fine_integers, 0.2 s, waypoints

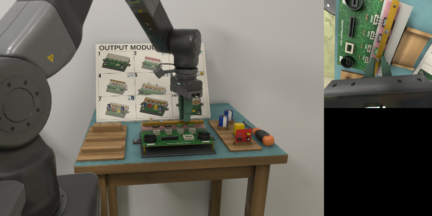R 447 -385 70, -1 0 -100, 96 28 -1, 15. Base. Camera -345 -162 360, 94 -18 -30, -19 -98 0
44725,-38509,6951,-18827,-25061,18,1485,0,0,0

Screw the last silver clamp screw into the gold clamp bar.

44697,-38383,6961,-13857,-28203,30,1485,-12,18,0
